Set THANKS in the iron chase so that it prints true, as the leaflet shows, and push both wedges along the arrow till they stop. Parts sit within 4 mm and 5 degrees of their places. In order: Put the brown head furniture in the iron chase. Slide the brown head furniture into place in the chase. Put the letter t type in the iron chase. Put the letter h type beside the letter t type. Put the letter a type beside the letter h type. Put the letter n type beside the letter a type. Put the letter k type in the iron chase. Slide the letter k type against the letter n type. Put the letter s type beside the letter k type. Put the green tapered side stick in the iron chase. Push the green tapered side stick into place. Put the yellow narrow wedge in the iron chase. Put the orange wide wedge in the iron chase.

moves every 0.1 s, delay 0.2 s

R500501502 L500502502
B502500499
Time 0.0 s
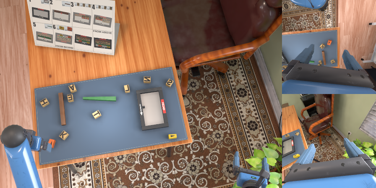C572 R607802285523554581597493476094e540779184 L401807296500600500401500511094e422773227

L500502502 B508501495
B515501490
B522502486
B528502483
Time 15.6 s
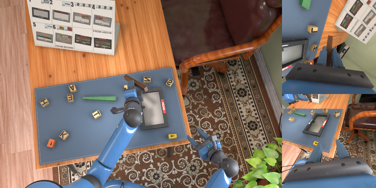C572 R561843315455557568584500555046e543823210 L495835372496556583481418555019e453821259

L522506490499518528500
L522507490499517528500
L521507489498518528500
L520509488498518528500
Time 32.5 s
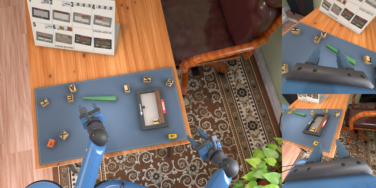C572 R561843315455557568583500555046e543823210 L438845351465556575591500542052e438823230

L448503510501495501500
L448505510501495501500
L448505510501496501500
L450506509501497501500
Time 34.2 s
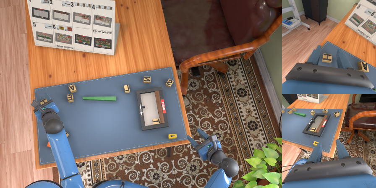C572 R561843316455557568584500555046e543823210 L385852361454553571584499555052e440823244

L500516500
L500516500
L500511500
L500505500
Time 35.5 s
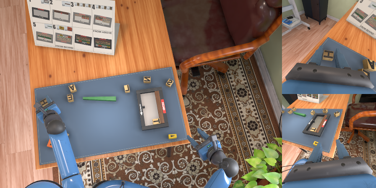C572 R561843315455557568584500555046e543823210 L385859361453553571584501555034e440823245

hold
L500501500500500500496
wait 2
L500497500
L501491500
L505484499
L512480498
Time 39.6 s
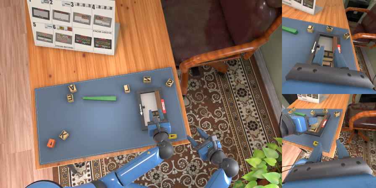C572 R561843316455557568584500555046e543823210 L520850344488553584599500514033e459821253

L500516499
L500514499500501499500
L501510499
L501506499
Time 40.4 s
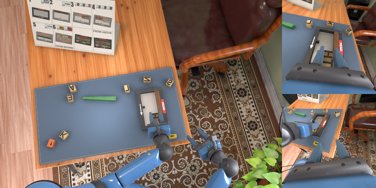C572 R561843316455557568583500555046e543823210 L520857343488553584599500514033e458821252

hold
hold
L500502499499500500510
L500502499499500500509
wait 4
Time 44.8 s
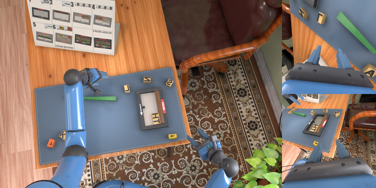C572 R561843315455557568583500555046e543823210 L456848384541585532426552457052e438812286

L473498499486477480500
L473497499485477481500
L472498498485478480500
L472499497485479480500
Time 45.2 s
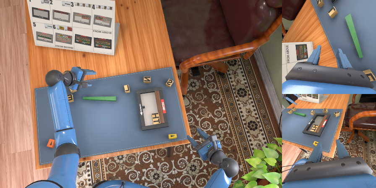C572 R561843316455557568583500555046e543823210 L445847384553578532460557428052e431811288

L472499496484479480500
L473500495483480479500
L474503493483481479500
L476505492483483480500
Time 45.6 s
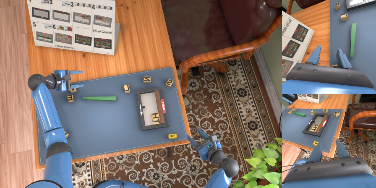C572 R561843316455557568583500555046e543823210 L432846383566566534508539408052e423809289

L481508492485487483500
L488511493487491488500
L494511494491495492500
L498509496495498496500
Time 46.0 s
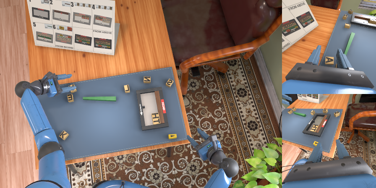C572 R561843315455557568583500555046e543823210 L422848379576555536537509408052e416807289

L501507498497499498500
L501506499
L500505500
hold
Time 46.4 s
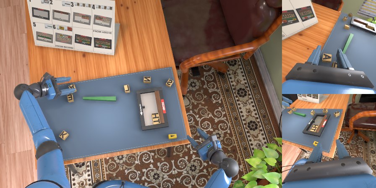C572 R561843316455557568584500555046e543823210 L421851378578553534541499409052e414805290

hold
hold
L500507500
L500513501501500501500
L499515501
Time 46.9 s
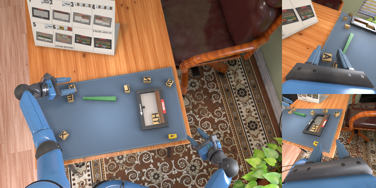C572 R561843316455557568584500555046e543823210 L421852378578553534541500409052e414805290

L499515501
L500511501
L500506500
hold
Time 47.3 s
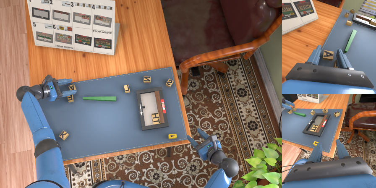C572 R561843316455557568584500555046e543823210 L421858378577553535541501409052e413804291

hold
L500501500500500500477
hold
hold
hold
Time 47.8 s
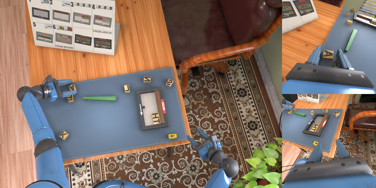C572 R561843315455557568584500555046e543823210 L421859378577553535541501409052e413804292

hold
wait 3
L499497501
L500492501
L500484502502501502500
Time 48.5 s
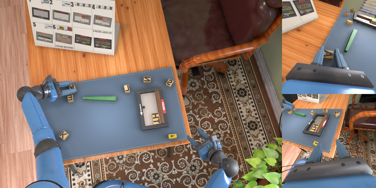C572 R561843316455557568584500555046e543823210 L421859378577553535541501409033e413804291

L501477505506502505500
L507478509513507511500
L515485510518513517500
L520491510519516520500
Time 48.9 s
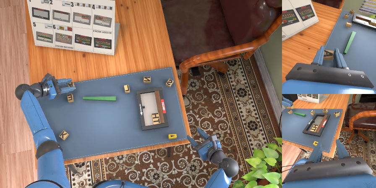C572 R561843316455557568584500555046e543823210 L421852379576555536539506408033e415806289

L523496509518518520500
L524499508517519520500
L524500506516519520500
L525501505516520520500
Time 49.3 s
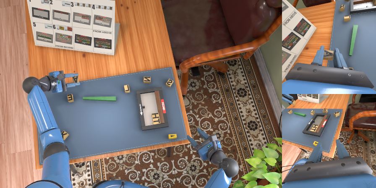C572 R561843316455557568584500555046e543823210 L430847383567565536511539409033e421808289

L525502504516520520500
L524502504515520520500
L524502503514521519500
L524502502513522519500
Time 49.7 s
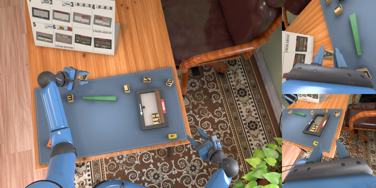C572 R561843316455557568584500555046e543823210 L441847386556575535469558424033e429810288

L524501502513522519500
L524501501513523519500
L524501500513523519500
L523500499513523519500
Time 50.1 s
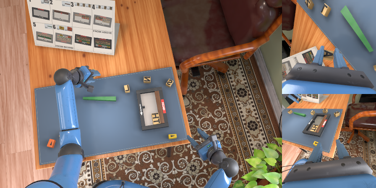C572 R561843316455557568584500555046e543823210 L451847387544583535431556453033e435811288

L523500499512523519500
L523500498511523519500
L523500498511523520500
L523499497510524520500
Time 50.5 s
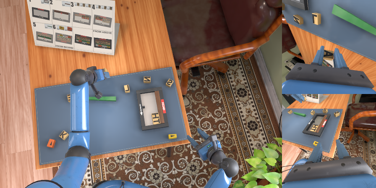C572 R561843316455557568584500555046e543823210 L462847387531587538407537492033e442812286

L523498496510524519500
L522498495510523519500
L522498494509523520500
L522498494508524520500
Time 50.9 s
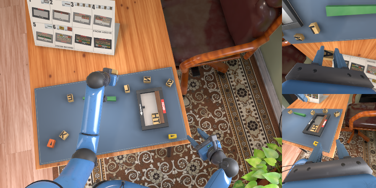C572 R561843316455557568584500555046e543823210 L472846385520588543405506531033e448814283

L522498493508524520500
L522497492508523521500
L521497492508523521500
L521496491508523521500
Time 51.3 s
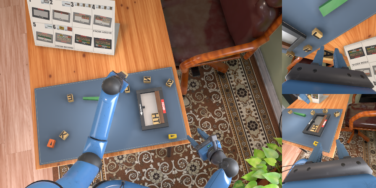C572 R561843316455557568584500555046e543823210 L482844382510586550426473562033e453815279

L521496490507523521500
L521497489507523522500
L521497489507522522500
L520497488506522523500
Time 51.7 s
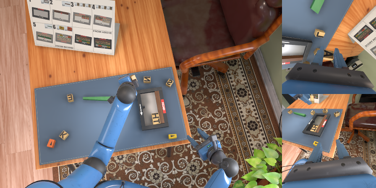C572 R561843316455557568584500555046e543823210 L491842378501582558465446577033e457816275

L520497486506522523500
L520497485506522523500
L519497485506521524500
L519498485505520524500
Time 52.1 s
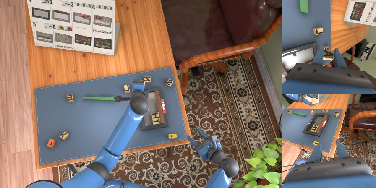C572 R561843316455557568584500555046e543823210 L500841373495575566513434574033e459817269

L519499484505520524500
L518500483505520525500
L517501482505520525500
L516503481504519525500
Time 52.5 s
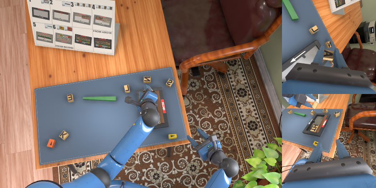C572 R561843315455557568584500555046e543823210 L507839367492567574553440560033e461819264

L516506481504518526500
L514511481503517526500
L511515482502515524500
L506518486500511519500
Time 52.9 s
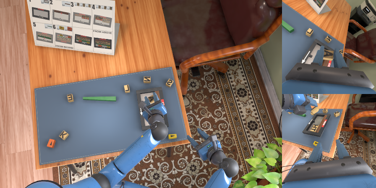C572 R561843315455557568584500555046e543823210 L516840357490557582589469532033e461820259

L501519490499507513500
L499515495498504507500
L499510498499501503500
L500507499
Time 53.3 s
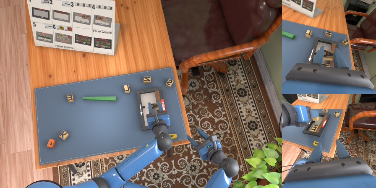C572 R561843315455557568584500555046e543823210 L519847351488553584599497515033e460820256

L500506499500500500500
hold
hold
hold
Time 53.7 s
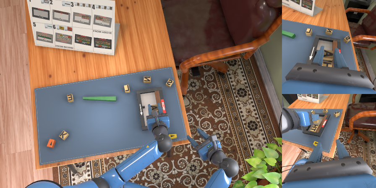C572 R561843316455557568584500555046e543823210 L519850350488553584599500514033e460820255

L500507500
L500512499
L501514499
L501514499
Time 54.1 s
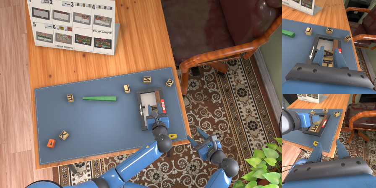C572 R561843315455557568584500555046e543823210 L518851350488553584599500514033e460821255

L501511499
L501507499
L503503498
L504502498
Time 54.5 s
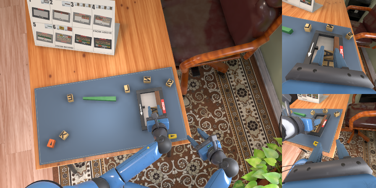C572 R561843316455557568584500555046e543823210 L519857350488553584599500514033e460820255

hold
L500502499
hold
hold
L500501500500500500510
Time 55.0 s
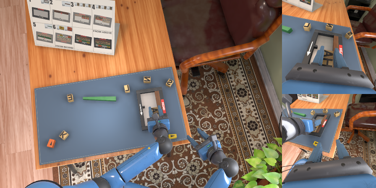C572 R561843316455557568583500555046e543823210 L520857349488553584599500514033e461820256

L500501500500500500509
hold
hold
L500499500
L500495500
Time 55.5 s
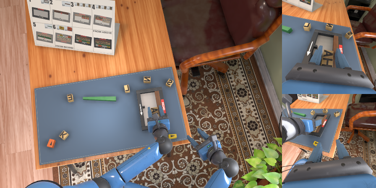C572 R561843315455557568584500555046e543823210 L520857349488553584599500514043e461820255

L499488503
L498481509500501500500
L496479521500502500510
L493483537500504500500
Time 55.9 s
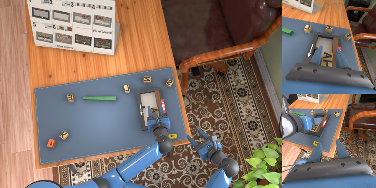C572 R561843315455557568584500555046e543823210 L519854350488553584599500514042e461820256

L490488548500506500500
L489494551500506500500
L490500550500506500500
L491505548500507500500
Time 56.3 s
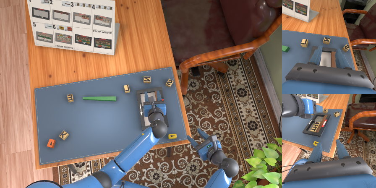C572 R561843315455557568584500555046e543823210 L516846367494553584600500507051e462819261

L493509540500507500500
L494511529500505500500
L496511517
L499509508500501499500
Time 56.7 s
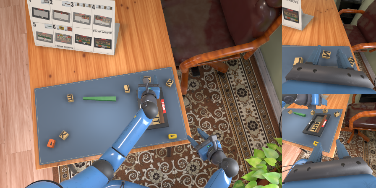C572 R561843316455557568584500555046e543823210 L512848387501553584600501498052e464815272

L500507503
L500506501500501500500
L500505500
hold
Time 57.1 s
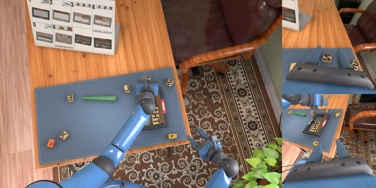C572 R561843315455557568584500555046e543823210 L512851390503553584600500496052e464814275

hold
hold
L500507500
L500513499501499500500
L500515500
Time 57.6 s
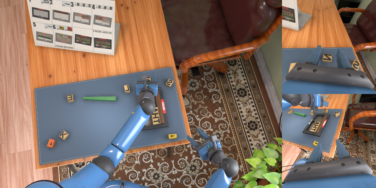C572 R561843316455557568584500555046e543823210 L512852390504554584600500496052e464814275

L501515500
L501511500
L500506500
hold
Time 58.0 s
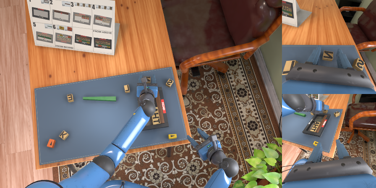C572 R561843316455557568584500555046e543823210 L512858390503553585600500497052e465814276

L500502500
L500502500500500500478
hold
L500501500
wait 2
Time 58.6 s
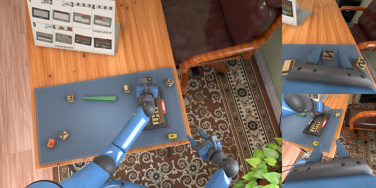C572 R561843316455557568584500555046e543823210 L512859390503553585600500496052e465813276

hold
hold
hold
L500501500500500500496
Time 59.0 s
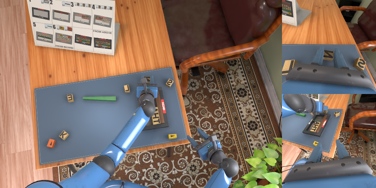C572 R561843316455557568584500555046e543823210 L512859390503553585600500496033e465814276

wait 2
L501497500
L501492500
L500484498
L501478495500499500500
L504477482500497500500
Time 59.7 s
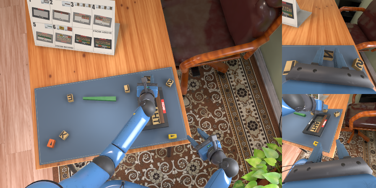C572 R561843316455557568584500555046e543823210 L512856390503553585600500496033e465814276

L506479467500494500500
L507486459501493500500
L508493456501492500500
L508500457500492500500
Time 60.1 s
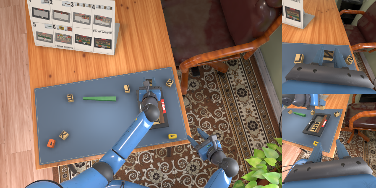C572 R561843316455557568583500555046e543823210 L514846380498553585600500502033e463816270

L508505461500494500500
L506509469500495500500
L503511479
L502509489500498500500
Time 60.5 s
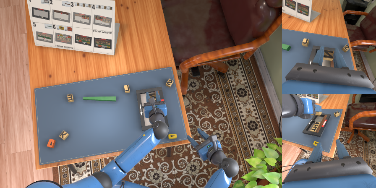C572 R561843315455557568583500555046e543823210 L517846362490553584599500512033e462819261

L501507495
L501506499
L500506500
L500504500
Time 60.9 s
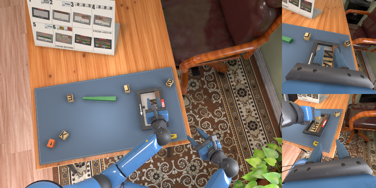C572 R561843316455557568584500555046e543823210 L518849357488552584599500515033e462820258

hold
hold
L500507500
L500513500499500500500
L500515500
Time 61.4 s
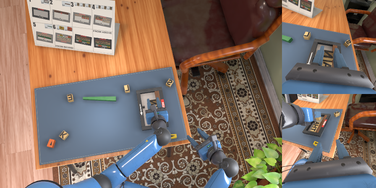C572 R561843315455557568584500555046e543823210 L518850357488553584599500514033e462820258

L500514500
L501510499
L502506499500501500500
L503504498
